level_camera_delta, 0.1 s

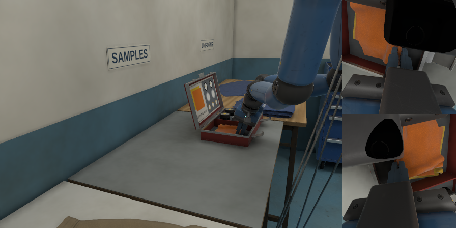R 319 416 1162, -39 92 -7, -85 -32 42, 3. L 289 418 1100, -18 92 35, 85 32 -42, 8. Base. Camera 457, -1 28 96, 100 3 0

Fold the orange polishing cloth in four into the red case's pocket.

R500499501500500500514 L499500499500500500509 B500500500
